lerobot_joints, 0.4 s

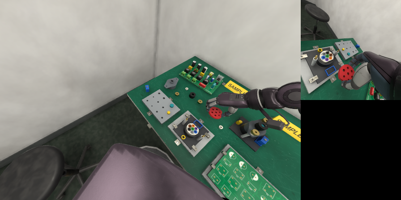R joints 96 58 -98 117 113 -55 -38, 408 -107 881, 0 0 -100, 2 100 0, 44, tips 12 10 105, 20 67 105, 5 67 105, -8 36 47, -18 35 43. Torso joints 551. Base. Camera 111 33 1258, 47 28 -84, 51 -86 0
{"j1.pos": 96.4, "j2.pos": 57.9, "j3.pos": -98.5, "j4.pos": 116.5, "j5.pos": 113.5, "j6.pos": -54.9, "j7.pos": -38.2, "grip.pos": 54, "thumb_x.pos": 12.3, "thumb_y.pos": 10.4, "thumb_z.pos": 104.7, "index_x.pos": 19.7, "index_y.pos": 66.7, "index_z.pos": 105.3, "middle_x.pos": 5.1, "middle_y.pos": 66.8, "middle_z.pos": 105.3, "ring_x.pos": -8.4, "ring_y.pos": 35.6, "ring_z.pos": 47.4, "little_x.pos": -18.3, "little_y.pos": 35.1, "little_z.pos": 43.0, "t1.pos": 550.8, "forward.pos": 0.0, "left.pos": 0.0, "turn_left.pos": 0.0}

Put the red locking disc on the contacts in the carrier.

{"j1.pos": 95.5, "j2.pos": 54.4, "j3.pos": -97.4, "j4.pos": 116.1, "j5.pos": 120.5, "j6.pos": -61.1, "j7.pos": -53.5, "grip.pos": 36, "thumb_x.pos": 13.5, "thumb_y.pos": 21.8, "thumb_z.pos": 103.5, "index_x.pos": 19.3, "index_y.pos": 61.1, "index_z.pos": 105.3, "middle_x.pos": 5.1, "middle_y.pos": 62.3, "middle_z.pos": 104.3, "ring_x.pos": -8.5, "ring_y.pos": 34.8, "ring_z.pos": 48.0, "little_x.pos": -18.0, "little_y.pos": 35.2, "little_z.pos": 43.1, "t1.pos": 551.1, "forward.pos": 0.0, "left.pos": 0.0, "turn_left.pos": 0.0}
